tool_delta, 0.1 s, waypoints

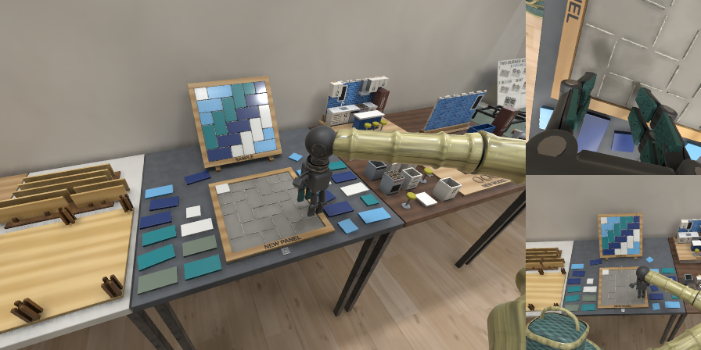R 153 557 544, -1 100 1, -37 -1 93, 56. Base. Camera 622, 0 63 78, 100 0 0

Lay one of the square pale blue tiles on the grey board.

R424425508500500506500 B500500500
